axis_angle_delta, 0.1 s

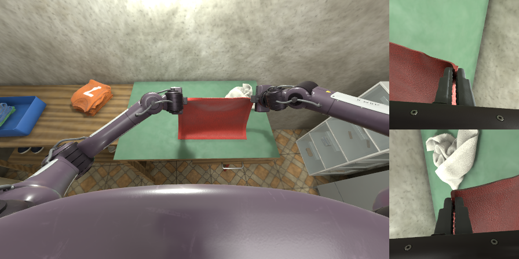R 611 -292 211, 67 2 -74, -74 -2 -67, 3. L 603 76 209, 68 1 -74, 73 2 68, 5. Base. Head 0 60. Camera 123 -1 759, 50 0 -87, 0 -100 0

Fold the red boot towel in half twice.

right position: -0.5 0.0 1.2; rotation: 0.14 -0.99 0.00 0.4; gripper: 0.4
left position: -0.6 0.0 1.0; rotation: 0.25 -0.97 -0.03 0.5; gripper: 0.6
head: 0.1 0.0
